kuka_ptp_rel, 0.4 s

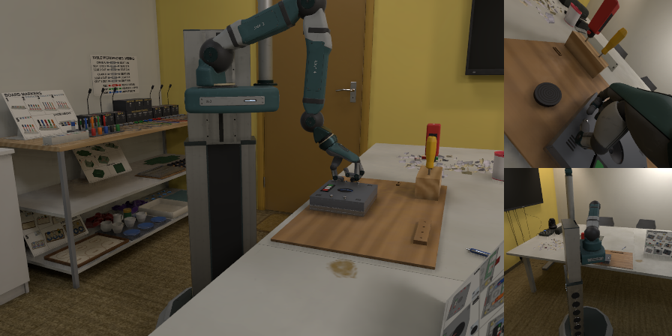R joints -71 59 125 -42 -1, 192 418 52, 1 1 -100, 32 95 2, 9, tips 18 30 107, 18 63 108, 6 44 72. Torso joints 737. Base. Camera 1514 38 416, -97 5 -22, 5 100 -1

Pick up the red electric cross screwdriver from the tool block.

PTP_REL {A1 -0.70, A2 -4.14, A3 1.46, A4 2.66, A5 0.16}
GRIP(7.8)
SET_middle({middle_x 0.0, middle_y -0.2, middle_z 1.0})
